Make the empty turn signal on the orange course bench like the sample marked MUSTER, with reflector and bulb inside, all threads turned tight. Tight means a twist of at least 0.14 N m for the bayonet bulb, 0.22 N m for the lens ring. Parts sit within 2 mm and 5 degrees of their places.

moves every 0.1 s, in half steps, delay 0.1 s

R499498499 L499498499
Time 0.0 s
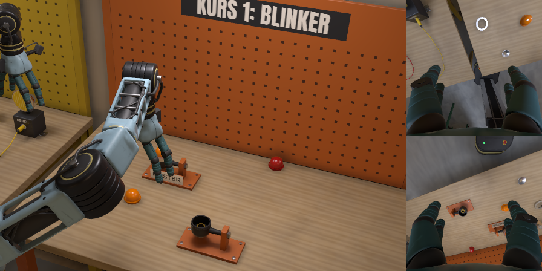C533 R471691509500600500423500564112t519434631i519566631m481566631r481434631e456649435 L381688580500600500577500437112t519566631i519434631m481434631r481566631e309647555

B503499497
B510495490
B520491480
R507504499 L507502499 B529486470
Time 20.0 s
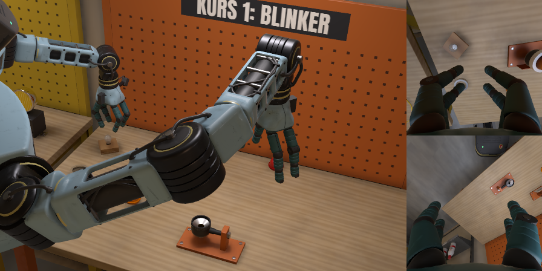C533 R537661475500600500449500586112t519434631i519566631m481566631r481434631e498619411 L433733621501600499587499451035t519525631i519474631m481474631r481525631e368656587

L450572563503482500500e524516502
L470580536503482500500e527524499
L487564515503486500500e528520501
L494540503
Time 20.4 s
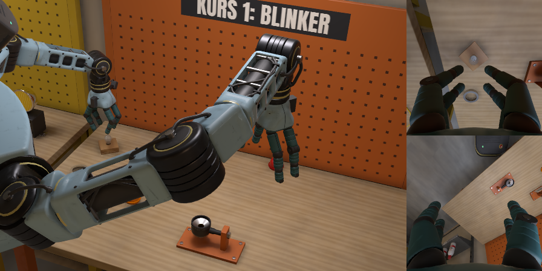C533 R537661476500600500449500586112t519434631i519566631m481566631r481434631e498619411 L425744631501600499592499460035t519525631i519474631m481474631r481525631e370658586

hold
L499504496
hold
hold
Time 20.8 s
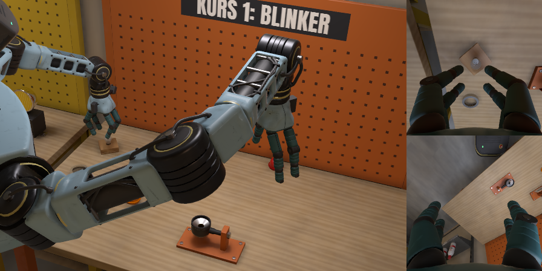C533 R537661475500600500449500586112t519434631i519566631m481566631r481434631e498619411 L425748631500600499593499463035t519525631i519474631m481474631r481525631e371660586

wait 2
L502498496
L502498493
L502496493
hold
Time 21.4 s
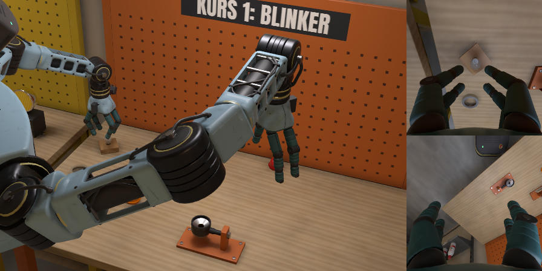C533 R537661476500600500449500586112t519434631i519566631m481566631r481434631e498619411 L425748631500600500593499463035t519525631i519474631m481474631r481525631e371660586

hold
L500498497
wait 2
L500512497
L500528494
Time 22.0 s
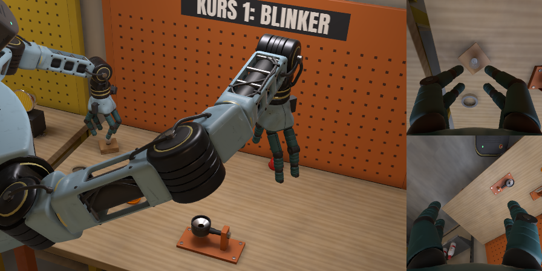C533 R537661476500600500449500586112t519434631i519566631m481566631r481434631e498619411 L426748631500600500593499463035t519525631i519474631m481474631r481525631e371660586

L500542494
L502544496
L499534499
hold
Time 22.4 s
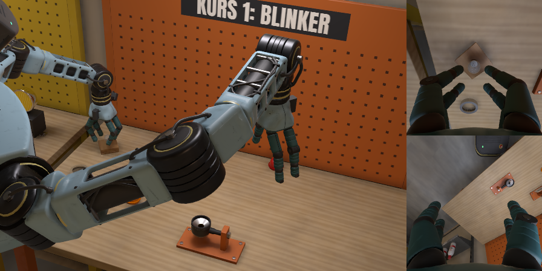C533 R537661476500600500449500586112t519434631i519566631m481566631r481434631e498619411 L426754630500600499593499463035t519525631i519474631m481474631r481525631e374662586

hold
Lt500497500i500503500m500503500r500498500
Lt500488500i500513500m500513500r500488500
hold
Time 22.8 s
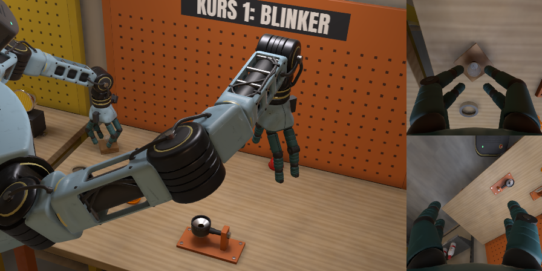C533 R537661475500600500449500586112t519434631i519566631m481566631r481434631e498619411 L426756631500600499593499463032t519523631i519476631m481476631r481524631e375664586

L500498497t500496499i500506499m500506499r500495499
Lt500495497i500510496m500507496r500493497
Lt500494497i500511495m500506496r500494497
Lt500492498i500512496m500507498r500493498
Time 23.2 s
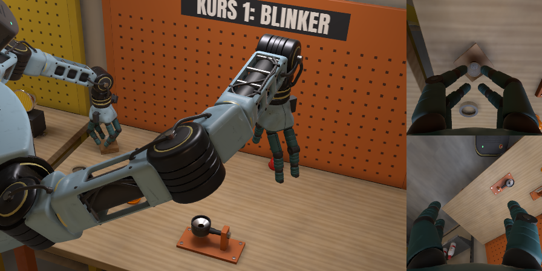C533 R537661475500600500449500586112t519434631i519566631m481566631r481434631e498619411 L426756631500600500593500463020t519518631i519482631m481487629r481514630e375664586

hold
hold
hold
L499478496501500501500
L499454496
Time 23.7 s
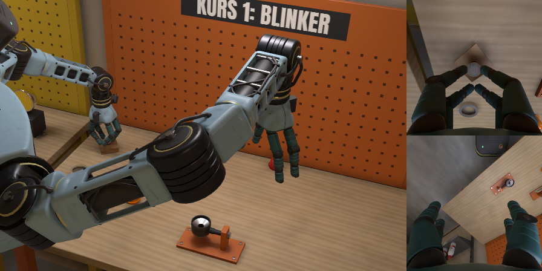C533 R537661476500600500449500586112t519434631i519566631m481566631r481434631e498619411 L426756631500600500593499463020t519517631i519481631m481493628r481508628e375664586

L499420496
L499394496
L503376489
L511370479
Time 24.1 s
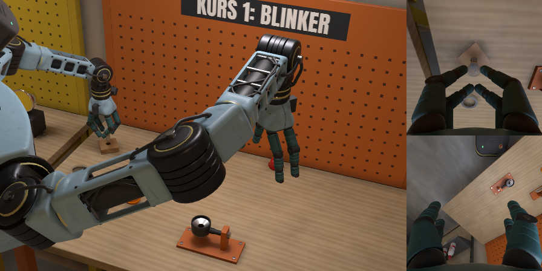C533 R537661476500600500449500586112t519434631i519566631m481566631r481434631e498619411 L426746630500600500593500463020t519517631i519481631m481493628r481508628e370659586

L528386454
L551410428
L567444405
L577470389
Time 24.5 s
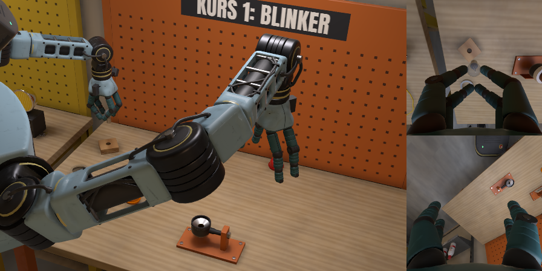C533 R537661476500600500449500586112t519434631i519566631m481566631r481434631e498619411 L430728625500600501593500463020t519517631i519481631m481493628r481508628e365654586

L580488381e538496506
L582496380500500500500e552498506
L582498380e559498505
L582500380
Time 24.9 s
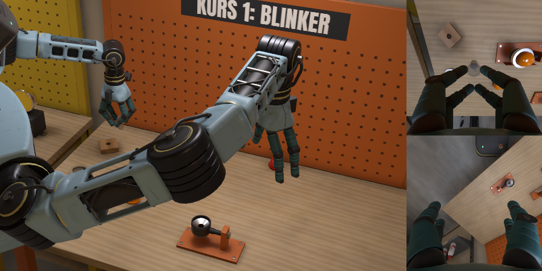C533 R537661476500600500449500586112t519434631i519566631m481566631r481434631e498619411 L443724607500600501593501463020t519517631i519481631m481493628r481508628e370653587

L582500380
L582500380
L580498381
L580498381
